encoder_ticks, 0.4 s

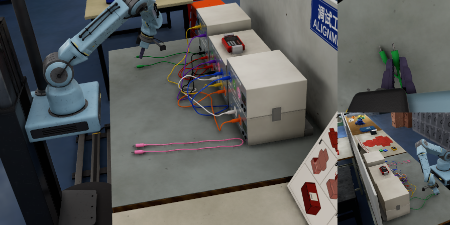R joints -8 55 49 99 -39 64 -123, 399 356 52, -40 9 -91, 22 98 0, 11. Torso joints 486. Base. Camera 380 -1637 889, 5 86 -51, 99 -13 -11
1957,2676,2611,3173,1599,2775,651,11,486,0,0,2048

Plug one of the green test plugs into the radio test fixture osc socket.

2083,2546,2606,3308,1785,2560,969,0,486,0,0,2048
